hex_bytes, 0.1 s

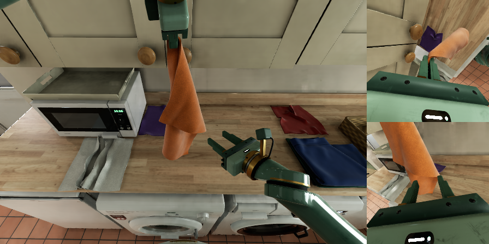R 111 380 296, -48 30 82, 86 1 50, 49. L -25 127 395, -4 83 55, 12 55 -82, 3. Base. Head 0 46. Camera 1605, 0 72 70, 100 0 0

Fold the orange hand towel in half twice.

8008008008008008008F07FA80380C7D87C0767FF7800800800800800
